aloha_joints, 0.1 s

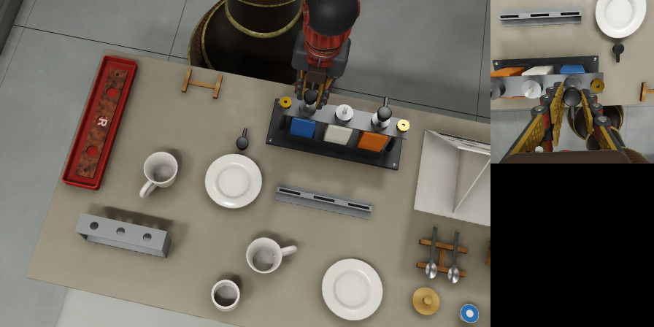R joints -43 17 30 89 0 44 20, 458 396 195, 0 0 -100, 38 -93 0, 26. Torso joints 255. Camera 965 582 1221, -29 -19 -94, -57 82 0
[-0.745, 0.295, 0.521, 1.553, 0.002, 0.762, 0.355, 0.19, 0.255]

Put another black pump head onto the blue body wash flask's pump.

[-0.746, 0.301, 0.527, 1.553, 0.002, 0.751, 0.356, 0.16, 0.255]
